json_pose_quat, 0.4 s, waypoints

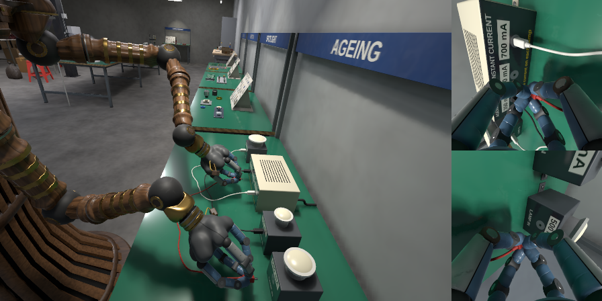R 652 -488 68, 63 -50 -59, 19 -64 75, 6, tips 0 -17 176, 6 -4 170, -2 8 172, -17 4 177. L 765 -95 71, 75 -10 -66, -55 -64 -53, 5, tips 0 17 176, 7 4 170, -2 -7 172, -18 -4 177. Camera 468 -770 586, 29 83 -48, 95 -29 8
{"right": {"position": [0.652, -0.488, 0.068], "rotation": [0.361, 0.864, 0.223, 0.272], "gripper": 0.006, "thumb": [0.000, -0.017, 0.176], "index": [0.006, -0.004, 0.170], "middle": [-0.002, 0.008, 0.172], "ring": [-0.017, 0.004, 0.177]}, "left": {"position": [0.765, -0.095, 0.071], "rotation": [0.134, -0.817, 0.400, -0.392], "gripper": 0.005, "thumb": [0.000, 0.017, 0.176], "index": [0.007, 0.004, 0.170], "middle": [-0.002, -0.007, 0.172], "ring": [-0.018, -0.004, 0.177]}}

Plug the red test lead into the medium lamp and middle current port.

{"right": {"position": [0.657, -0.488, 0.067], "rotation": [0.359, 0.866, 0.221, 0.270], "gripper": 0.000, "thumb": [0.001, 0.002, 0.164], "index": [-0.002, 0.000, 0.165], "middle": [0.000, -0.004, 0.164], "ring": [0.000, -0.011, 0.166]}, "left": {"position": [0.769, -0.096, 0.070], "rotation": [0.135, -0.819, 0.397, -0.392], "gripper": 0.000, "thumb": [0.001, -0.002, 0.165], "index": [-0.002, 0.000, 0.165], "middle": [0.000, 0.004, 0.164], "ring": [0.001, 0.011, 0.166]}}
